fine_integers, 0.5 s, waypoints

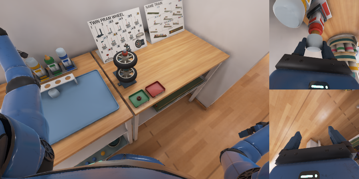R 366 -642 710, 0 0 -100, 0 100 0, 94. L 541 796 954, 4 50 -87, -100 8 0, 53. Base. Head 7 55. Camera 102 9 1447, 57 7 -82, 12 -99 0
36650,-64221,71033,-1,-31412,-6,9400,54143,79610,95439,-18356,19968,4919,5274,0,0,0,1235,9585

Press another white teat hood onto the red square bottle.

36664,-64206,71044,-1,-31412,-2,9400,54218,79655,92155,-18339,19959,4924,4251,-2,1,1,1230,9586
